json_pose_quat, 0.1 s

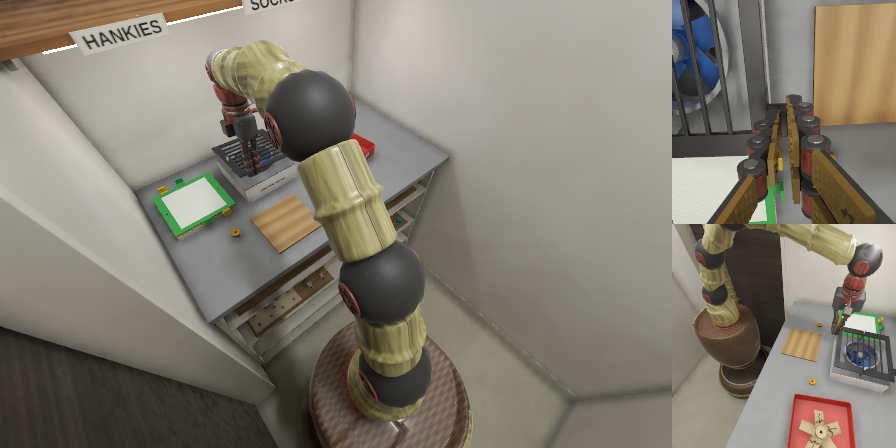R 677 -78 944, -5 5 -100, -100 -1 5, 5. Base. Camera 35 142 1512, 45 -39 -80, -65 -76 0
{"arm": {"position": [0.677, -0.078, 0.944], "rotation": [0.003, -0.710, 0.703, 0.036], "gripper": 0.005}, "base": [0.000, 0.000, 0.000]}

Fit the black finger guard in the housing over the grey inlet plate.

{"arm": {"position": [0.678, -0.077, 0.939], "rotation": [0.003, -0.710, 0.704, 0.023], "gripper": 0.000}}
